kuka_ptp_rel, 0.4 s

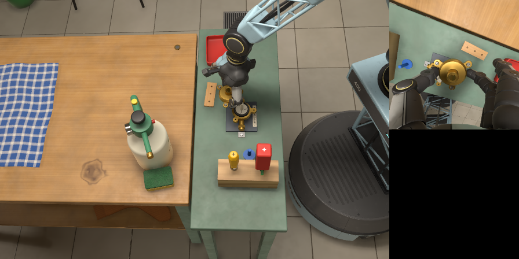R joints 2 21 -26 128 27 27 46, 551 -207 126, 15 -1 -99, -8 -100 0, 61, tips 0 -47 176, 30 96 176, 0 38 178, -30 103 173. Torso joints 468. Camera 786 477 1315, -6 -44 -89, -95 31 -9

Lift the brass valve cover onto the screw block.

PTP_REL {A1 9.98, A2 4.38, A3 6.97, A4 -5.82, A5 0.60, A6 2.56, A7 -19.18}
GRIP(46.6)
